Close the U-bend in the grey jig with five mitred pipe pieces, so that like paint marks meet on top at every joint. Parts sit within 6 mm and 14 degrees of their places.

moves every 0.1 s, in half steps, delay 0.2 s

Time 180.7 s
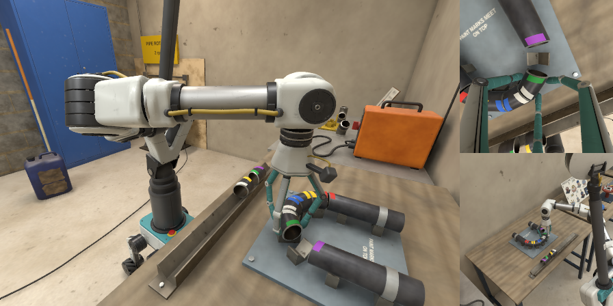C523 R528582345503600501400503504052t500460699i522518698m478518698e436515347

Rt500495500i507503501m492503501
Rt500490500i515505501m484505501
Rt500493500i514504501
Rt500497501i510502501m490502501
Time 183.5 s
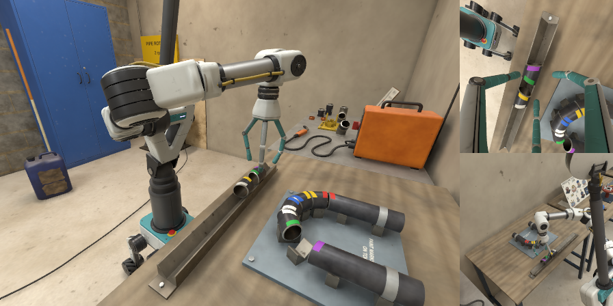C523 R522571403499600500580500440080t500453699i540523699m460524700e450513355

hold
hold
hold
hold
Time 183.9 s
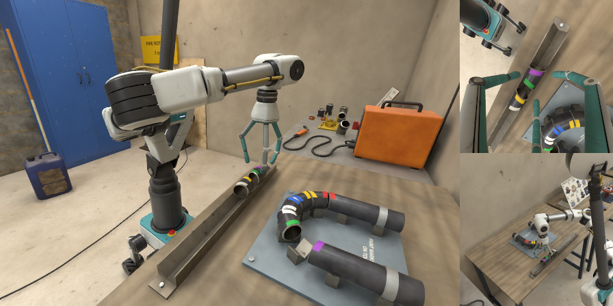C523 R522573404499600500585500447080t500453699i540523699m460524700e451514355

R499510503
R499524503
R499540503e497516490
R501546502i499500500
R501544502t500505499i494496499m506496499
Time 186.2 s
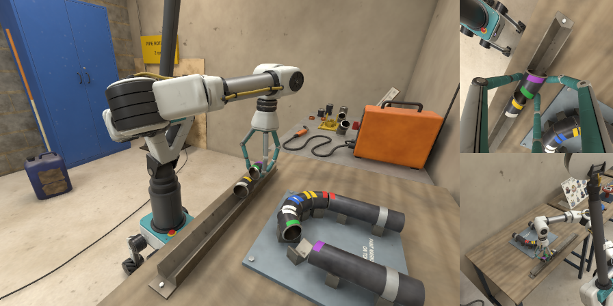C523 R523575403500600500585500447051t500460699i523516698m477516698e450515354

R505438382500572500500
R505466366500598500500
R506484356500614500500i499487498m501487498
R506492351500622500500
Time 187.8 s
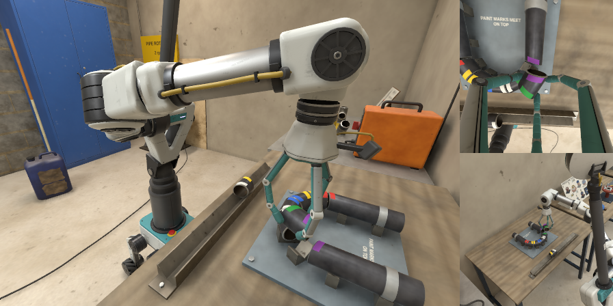C523 R528568328500600501413501451051t500460699i523515698m477515698e442514350

hold
hold
hold
R502508508498498501500
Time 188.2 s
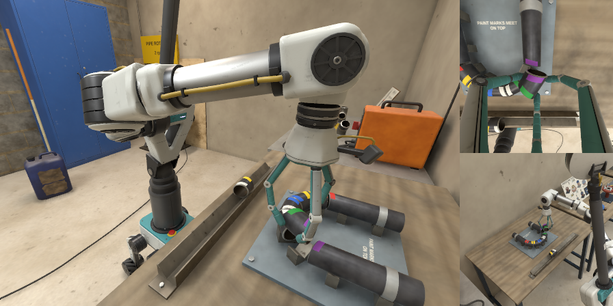C523 R528569328501600500412501453051t500460699i523515698m477515698e442514350

R506524510
R513540513
R514548512
R512548512
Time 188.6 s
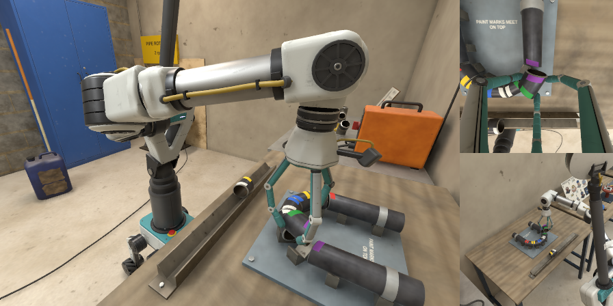C523 R529572329500600500412500452051t500460699i523515698m477515698e442516349

R509542511
R507534507500500500500
R504526507t500514498i498493499m502493499
R501516506t500505500i500497500m500497500
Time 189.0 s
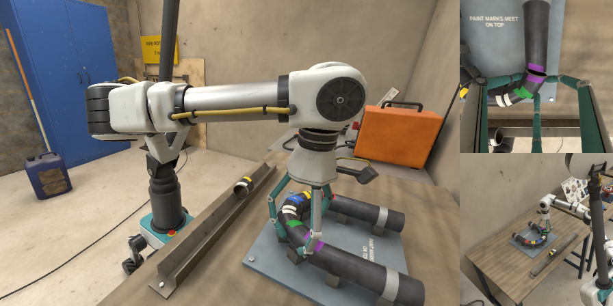C523 R531581330500600500412500452051t500460699i523515698m477515698e443519348

R500508504t500499500i501500500m499500500
Rt500499500i501500500m498500500
R499502503t500499500i502501500m498501500
Rt500498500i503501500m497501500
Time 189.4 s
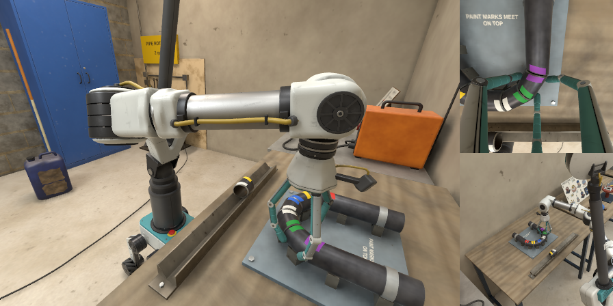C523 R531582330500600500412500452054t500457699i524516698m477516698e443520348

Rt500495500i508503500m493503500
Rt500490500i516507501m485507501
Rt500493500i513506501
Rt500498500
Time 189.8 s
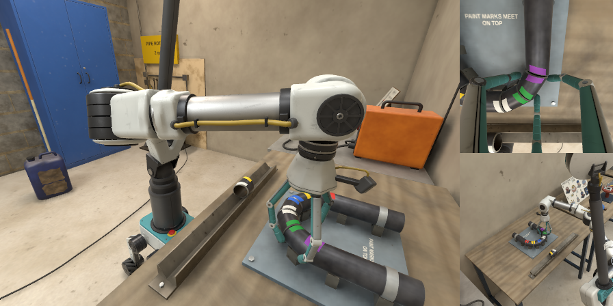C523 R531583330500600500412500452069t500452699i532520699m469519699e443520348

R499496503t500503500m497501500
R499486503t500504500i501500500
R499472503t500500501i504502500m496502500
R499446503t500493500i509505500m491505500
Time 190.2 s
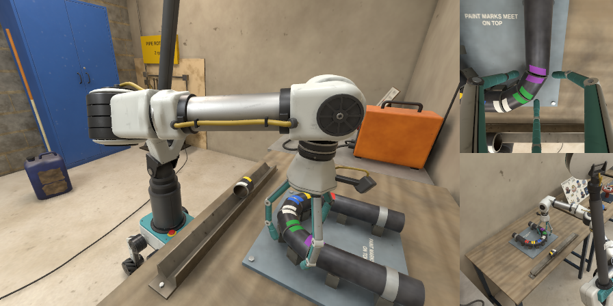C523 R531582330500600500412500452081t500452699i540523699m460523699e443520348

R499420505t500487500i513507500m487507500
R495394510t500484500i515508500m485508500
R490376518t500486500i512507500m488507500
R479374531t500492500e504440526
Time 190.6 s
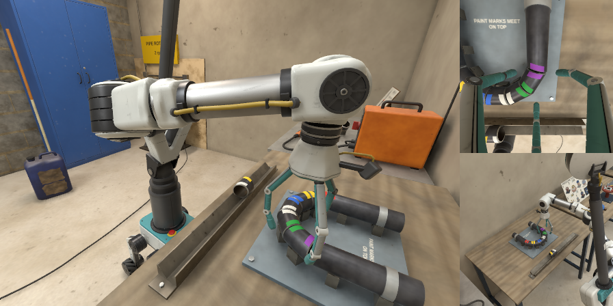C523 R531572330500600500412500452109t500439700i553530700m447530700e445516350

R467378546
R457396557
R454414559
R464442548
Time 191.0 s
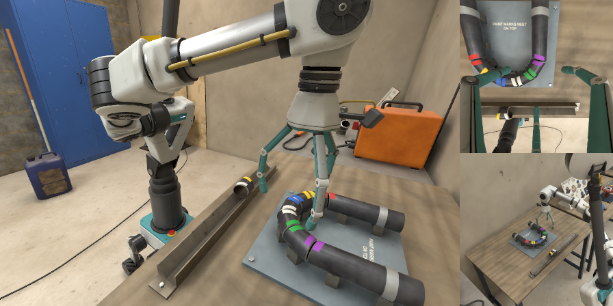C523 R527553336500600500412500452125t500431700i560535700m440535700e442506354

R476464533
R488482519
hold
hold
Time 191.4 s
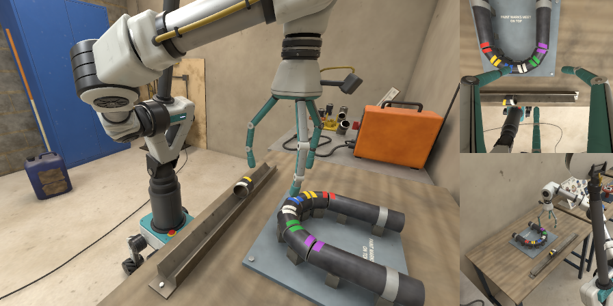C523 R522546342500600499412500452125t500431700i560535700m440535700e438502354

hold
hold
hold
hold
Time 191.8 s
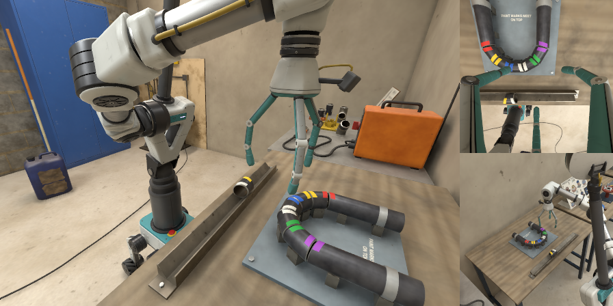C523 R522545342500600500412500452125t500431700i560535700m440535700e438502354

hold
hold
hold
hold
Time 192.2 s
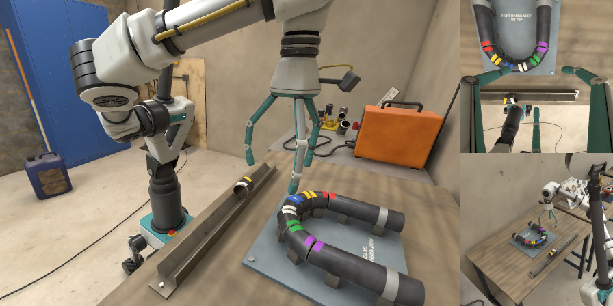C523 R522545342500600500412500452125t500431700i560535700m440535700e438502354

done
